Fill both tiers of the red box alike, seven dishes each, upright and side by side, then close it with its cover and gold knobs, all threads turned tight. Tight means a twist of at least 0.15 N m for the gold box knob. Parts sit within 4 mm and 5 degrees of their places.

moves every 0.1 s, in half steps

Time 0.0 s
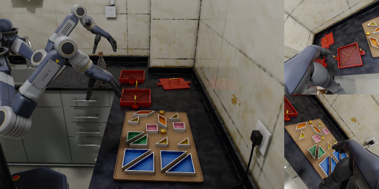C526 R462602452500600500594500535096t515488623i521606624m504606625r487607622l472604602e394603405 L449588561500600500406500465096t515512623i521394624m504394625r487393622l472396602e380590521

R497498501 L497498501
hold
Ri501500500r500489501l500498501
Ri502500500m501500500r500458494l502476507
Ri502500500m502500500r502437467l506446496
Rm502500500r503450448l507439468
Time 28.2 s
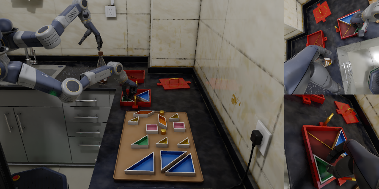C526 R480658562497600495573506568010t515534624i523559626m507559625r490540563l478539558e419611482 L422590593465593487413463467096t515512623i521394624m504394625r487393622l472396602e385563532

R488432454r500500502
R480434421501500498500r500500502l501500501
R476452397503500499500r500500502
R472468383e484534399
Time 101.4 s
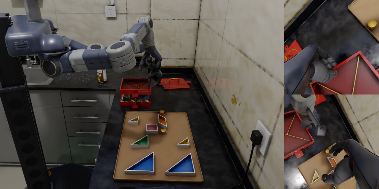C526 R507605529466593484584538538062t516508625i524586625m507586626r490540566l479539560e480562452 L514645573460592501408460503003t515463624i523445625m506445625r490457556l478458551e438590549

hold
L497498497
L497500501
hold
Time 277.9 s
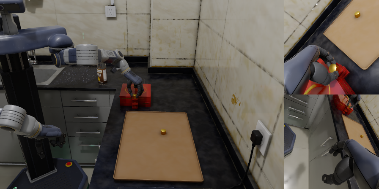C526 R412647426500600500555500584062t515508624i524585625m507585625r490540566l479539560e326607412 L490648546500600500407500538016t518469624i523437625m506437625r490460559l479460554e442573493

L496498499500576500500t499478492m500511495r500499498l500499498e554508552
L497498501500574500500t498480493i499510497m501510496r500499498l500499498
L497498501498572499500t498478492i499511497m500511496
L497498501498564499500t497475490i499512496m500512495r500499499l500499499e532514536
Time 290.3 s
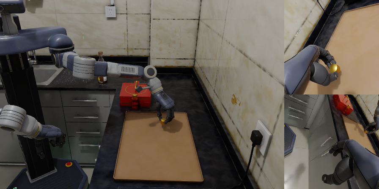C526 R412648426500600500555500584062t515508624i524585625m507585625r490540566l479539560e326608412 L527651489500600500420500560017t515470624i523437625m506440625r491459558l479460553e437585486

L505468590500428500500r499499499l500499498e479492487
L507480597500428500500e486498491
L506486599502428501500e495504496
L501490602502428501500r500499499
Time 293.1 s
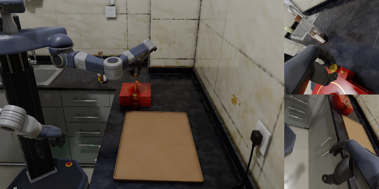C526 R412648426500600500555500584062t515508624i524585625m507585625r490540566l479539560e326607412 L490638600500600501577500436017t514470624i524437625m506440625r490457556l478458551e464598519

L509516499498498499500
L506522500
L500524500500500500500
L497520501
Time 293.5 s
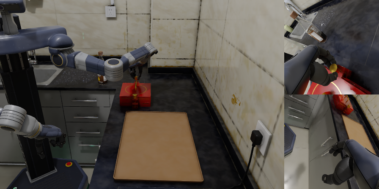C526 R412648426500600500555500584062t515508624i524585625m507585625r490540566l479539560e326607412 L491644600500600500577500436017t514470624i524437625m506440625r490457556l478458551e464600520

L497514501e499502497
L497508501
L498504499t501489498m500508497
L496502499
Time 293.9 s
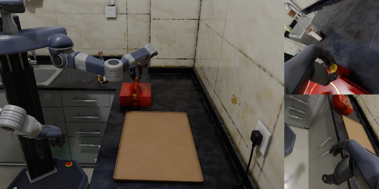C526 R412648426500600500555500584062t515508624i524585625m507585625r490540566l479539560e326607412 L491646600500600500577500436017t514471624i524437625m506441625r490457556l478458551e464601520

hold
hold
hold
L497504501
L497508501
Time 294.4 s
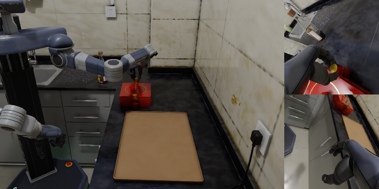C526 R412648426500600500555500584062t515508624i524585625m507585625r490540566l479539560e326607412 L491646600500600500577500436017t514471625i524437625m506441625r490457556l478458551e464601520

L497508501
L498506499500504500500
L497502501500528500500
L497502501500556500500e475508449
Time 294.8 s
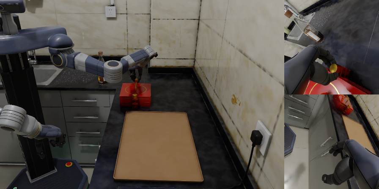C526 R412647426500600500555500584062t515508624i524585625m507585625r490540566l479539560e326607412 L491648600500600500571500430017t515471625i524437625m506441625r490457556l478458551e463603518

L497502501500582500500
L497502501500598500500e462494432
L497502501500598500500
L497500501500592500500e479448461
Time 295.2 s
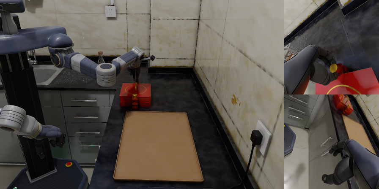C526 R412648426500600500555500584062t515508624i524585625m507585625r490540566l479539560e326607412 L491648600500600500513500401016t515471625i524437625m506441625r490457556l478458551e456601505

L497502501500584500500
L497502501501576498500
L497502501501570498500e506428515
L498502499500568500500e511428529
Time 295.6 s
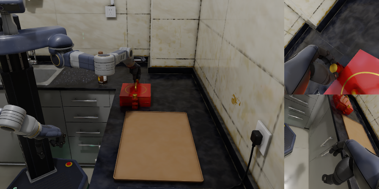C526 R412647426500600500555500584062t515508624i524585625m507585625r490540566l479539560e326607412 L491648601500600499456500410016t515471625i524437625m506441625r490457556l478458551e456586505

L498502499500570500500
L498502499500572500500
L498502499500580500500e529486558
L500502500500594500500
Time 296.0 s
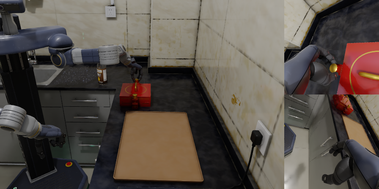C526 R412648426500600500555500584062t515508624i524585625m507585625r490540566l479539560e326607412 L491648601500600500416500446016t515470625i524437625m506441625r490457556l478458551e461579516

L500502500500604500500e536500599
L500502500498608499500
L498502499498610499500e523512605
L499500497498610499500
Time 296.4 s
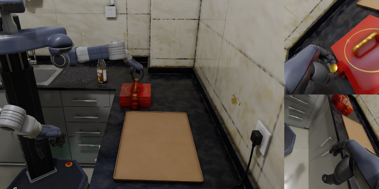C526 R412647426500600500555500584062t515508624i524585625m507585625r490540566l479539560e326607412 L492648601499600501402499522016t515471625i524437625m506441625r490457556l478458551e468580537

L499500497498602499500e508518581
L496502499498586499500
L496500499498562499500e500502544
L496500499498532499500
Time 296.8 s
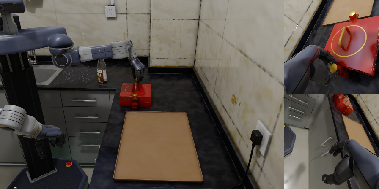C526 R412648426500600500555500584062t515508624i524585625m507585625r490540566l479539560e326607412 L492648600500600500435500576016t515471625i524437625m506441625r490457556l478458551e469583551

hold
hold
L492498499500498500500t500490497m500505498
L490496499499490502500t500496499i500502500m500502499e498484495
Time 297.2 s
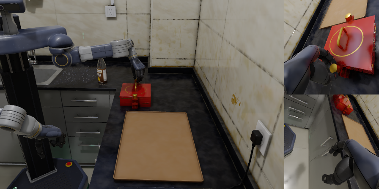C526 R412648426500600500555500584062t515508624i524585625m507585625r490540566l479539560e326607412 L492648600501600500438501578017t515471625i524437625m506441625r490457556l478458551e469582552

L490496499499468502500t501501500i500499500m500500499e497476484
L492498499500444500500t501502500i500498500m500499500e498484461
L492498499500418500500t501503500i500497500m500498500e498492438
L494498500500400500500t501504500i500496500m500498500e493488415
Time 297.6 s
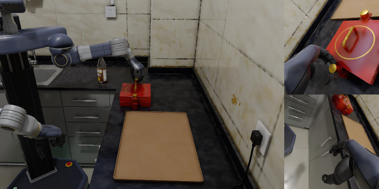C526 R412648426500600500555500584062t515508624i524585625m507585625r490540566l479539560e326607412 L491648600500600499412500548022t515473625i524435625m506436626r490457556l478458551e469579544

L497498501502392501500m500496499r500501502l501502502
L497498503502390501500t500501500i500499500m500496499r500502506l500501503e477492393
L496498501500390500500r500501505l501502506
L496496501500394500500t500499500m500499500l500501504e461494398
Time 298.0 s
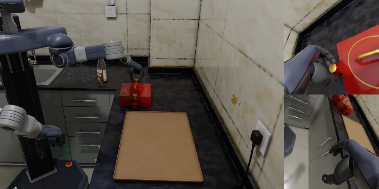C526 R412647426500600500555500584062t515508624i524585625m507585625r490540566l479539560e326607412 L491648600500600499405499470028t515475625i524432625m506432625r490459561l478459554e464577523

L497496501502408501500r500500502e460486419
L498496499503424499500r500500502l500500502
L497498501503430499500i499500500
L499498502502432501500r500500502
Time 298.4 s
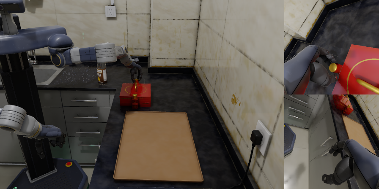C526 R412647426500600500555500584062t515508624i524585625m507585625r490540566l479539560e326607412 L491648600500600499440499420028t515475625i524432625m506432625r490459563l478460558e457577509

L502498501500434500500l500500501e485534463
L500498500500436500500e491542476
L497498501500430500500r500501501
L497498503502422501500l501500501
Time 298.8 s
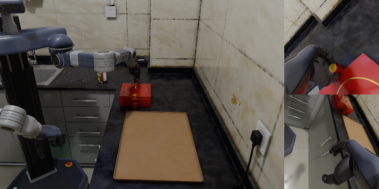C526 R412648426500600500555500584062t515508624i524585625m507585625r490540566l479539560e326607412 L491648600500600499485499401028t515475625i523432625m506432625r490459565l478460559e455587504

L499498502502418501500r500501501e515562518
L499498502500408500500l501501501
L497498503499398497500e534524560
L497500503499392497500
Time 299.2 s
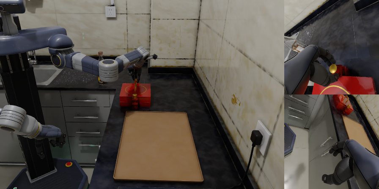C526 R412647426500600500555500584062t515508624i524585625m507585625r490540566l479539560e326607412 L491647600500600500551500414028t515475625i523432625m506432625r490460566l479461560e460597512

L497500501498394499500e542494594
L497500501498408499500
L497498501498426499500
L498498499498456499500
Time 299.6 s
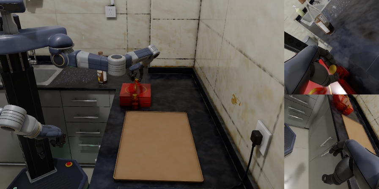C526 R412648426500600500555500584062t515508624i524585625m507585625r490540566l479539560e326607412 L491648600499600501594501467028t515475625i523432625m506432625r490460566l479461560e468597530

L498498499
hold
hold
hold
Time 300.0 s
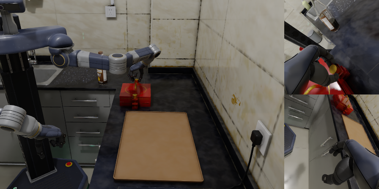C526 R412648426500600500555500584062t515508624i524585625m507585625r490540566l479539560e326607412 L491648600499600501596501473028t515475625i523432625m506432625r490460566l479461560e468596532

L497498501
Lt500493499i500505500m500504500
L500498500500502500500
L501498498500504500500t500499500i500505500m500504500e499490496
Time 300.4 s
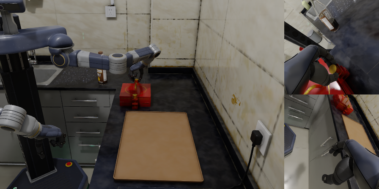C526 R412648426500600500555500584062t515508624i524585625m507585625r490540566l479539560e326607412 L492648600500600500596501472021t515472625i523436625m506435625r490460566l479461560e468596532

L498498499500506500500i500505500m500504500e497494490
L496498501499518497500t500497500i500501500m500501500e498502482
L498498499498542499500t501490498i500503499m500503499r500500498l500499498
L499498497500566500500t501484496i499504498m500505498r500500497l500500497e479508432
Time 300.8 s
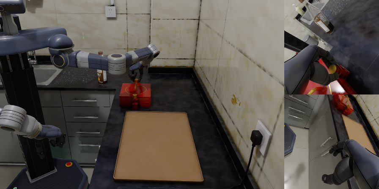C526 R412648426500600500555500584062t515508624i524585625m507585625r490540566l479539560e326607412 L492648600500600499590500457019t516471625i524438626m506436625r490460565l479461559e467596527

L496498499503588499500t501484495i499507498m500506497
L496498501501602498500t500484495i499509497m500508497r500500497l501500497e461504411
L496496501500608500500t499485495r500500497e459490421
L496496501502602501500r500500497l501499498e464470437
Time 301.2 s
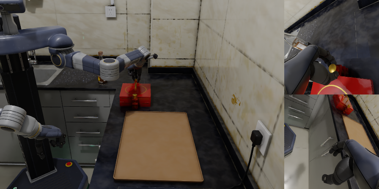C526 R412648426500600500555500584062t515508624i524585625m507585625r490540566l479539560e326607412 L492648600500600499539499408017t517469624i524438625m507437625r490460561l479461556e459596509

L495496502503590499500r500500497l500500498e472452457
Re504504501 L496496501503582499500e483422482
L496498501503574499500r500499497l500500498
L496496501500566500500
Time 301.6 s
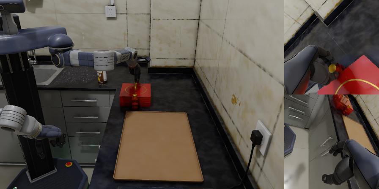C526 R412648426500600501555500584062t515508624i524585625m507585625r490540566l479539560e326608412 L492648600500600500477500403017t516469624i524439625m507437625r491460558l479461553e455581505

L495496502500560500500
L495498502501560498500m499508497r499499499l500499499e503438535
L495498502501560498500e513484530
L495496502500562500500e524530523
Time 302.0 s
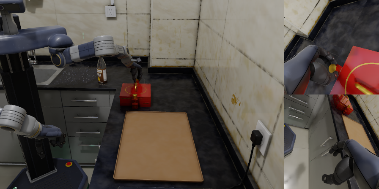C526 R412647426500600500555500584062t515508624i524585625m507585625r490540566l479539560e326607412 L492648600500600500436500423017t516469624i524438625m506437625r490459557l479459552e457569512

L497496503500566500500r500498499l500499499e531558525
L497496503501580498500
L497496503499596497500
L497496503498606499500e535506607
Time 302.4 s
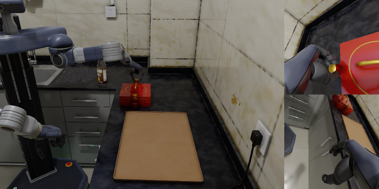C526 R412648426500600500555500584062t515508624i524585625m507585625r490540566l479539560e326607412 L491648600499600500404499472017t516469624i524438625m506437625r490457556l478459551e464577523

L497496503498608499500
L497496503499608497500e519510599
L497496503498606499500t498485495e510504594
L497496503496594499500
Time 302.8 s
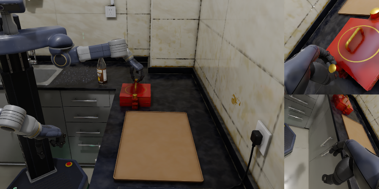C526 R412648426500600500555500584062t515508624i524585625m507585625r490540566l479539560e326607412 L491648600500600501414499550017t516469624i524438625m506437625r490457556l478458551e469579544

L497496503496576499500e502514556
L497496501498546499500
L497496501500518500500
hold
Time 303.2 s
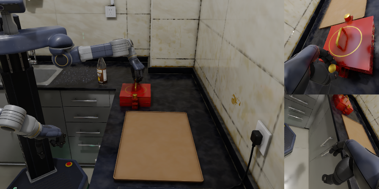C526 R412648426500600500555500584062t515508624i524585625m507585625r490540566l479539560e326608412 L491648600500600500438500578017t516469624i524438625m506437625r490457556l478458551e469581551

hold
L497496501500496500500t498491498i499504499m500505498
L497498501500490500500t500498500i500501500m500501500
L497498501500470500500t500501500i500499500m500499500
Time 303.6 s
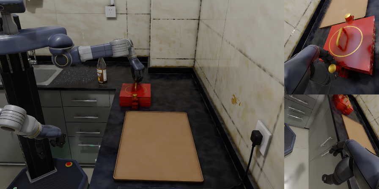C526 R412648426500600500555500584062t515508624i524585625m507585625r490540566l479539560e326608412 L491648600500600500435500576018t516470624i524438625m506436625r490457556l478458551e469581551

L497498501500444500500t500502500i500498500m500498500e498486468
L497498501500418500500t500503500i500496500m500497500
L498498499500402500500e495504416
L498498499500394500500m500498500
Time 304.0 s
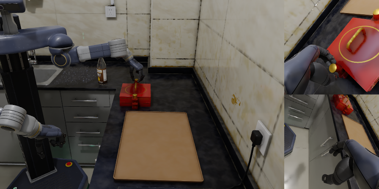C526 R412648426500600500555500584062t515508624i524585625m507585625r490540566l479539560e326607412 L491648600500600500404500529024t516473625i525434625m506433626r490457556l478458551e468579539

L498498499500394500500i500499500r500501502l500501501e478500396
L498498499500394500500t500501500i499499500r500501504l500501503
L496498499502396501500r500503505l501503504e460502394
L497500501502410501500r500501506l501501505e461486417
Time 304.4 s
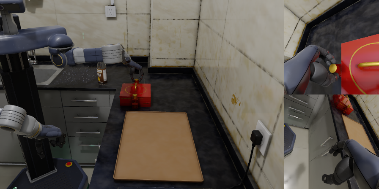C526 R412648426500600500555500584062t515508624i524585625m507585625r490540566l479539560e326607412 L491648600500600499413499451026t516474625i524433625m506432626r490459560l478460554e462580517

L498500499502426501500e464462450
L498500499502436501500r500499503l500500502e469458466
L501498498502438501500r500500502l500500502
L503498499500440500500
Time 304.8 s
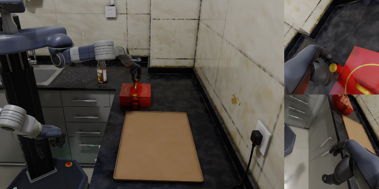C526 R412647426500600500555500584062t515508624i524585625m507585625r490540566l479539560e326607412 L491648600501600499449500414027t516474624i524433625m506432626r490459564l479461558e456574508

L502498501499440502500r500501501l500500502
L499500502499436502500r500501501
L497500501502426501500e503574492
L497498501500420500500
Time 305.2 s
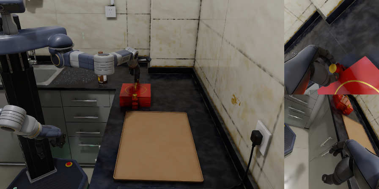C526 R412648426500600500555500584062t515508624i524585625m507585625r490540566l479539560e326608412 L491648600500600500496500400027t516474624i524433625m506432626r490460566l478461559e456589504

L499498502500410500500
L499500502500400500500e535534558
L497500501500394500500
L497500501499392497500e541498590
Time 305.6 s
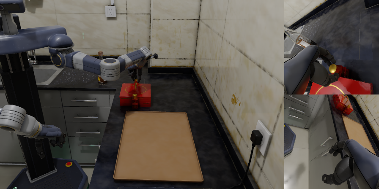C526 R412647426500600500555500584062t515508624i524585625m507585625r490540566l479539560e326607412 L492648600500600501563501423027t516474624i524433625m506432626r490460566l478461559e462597515

L497500501498402499500
L497498501498420499500
L497498501498448499500e516488558
L498498499497478497500
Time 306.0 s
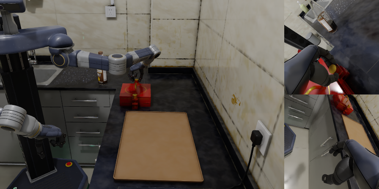C526 R412647426500600500555500584062t515508624i524585625m507585625r490540566l479539560e326607412 L491648600499600502596502471027t515474625i524433625m506432626r490460566l478461559e468596531

hold
hold
L498498499498500499500
hold
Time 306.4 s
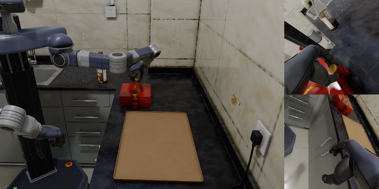C526 R412648426500600500555500584062t515508624i524585625m507585625r490540566l479539560e326607412 L491648600500600500596500473027t515474625i524433625m506432626r490460566l478461559e468595532

Lt500495500i500505500m500506500
L497498501500502500500
L497498501500504500500t499495500i500505500m500506500
L497498501500506500500t500499500i500501500m500501500
